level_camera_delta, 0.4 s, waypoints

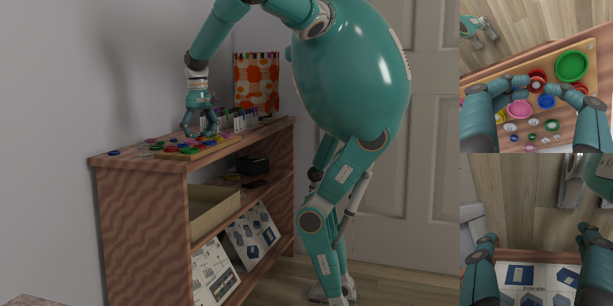R 354 730 1872, 0 100 -1, -30 -1 -95, 126, tips 0 -75 146, 12 74 147, -12 74 147. L -98 228 1332, 0 100 0, -75 -1 -66, 20, tips 0 20 129, 12 -17 130, -12 -18 131. Base. Camera 995, -1 20 98, 100 3 0

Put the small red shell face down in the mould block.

R500500500i500500500m500500500 L497522502500500500485t500497498i500503499m500504499 B500500500
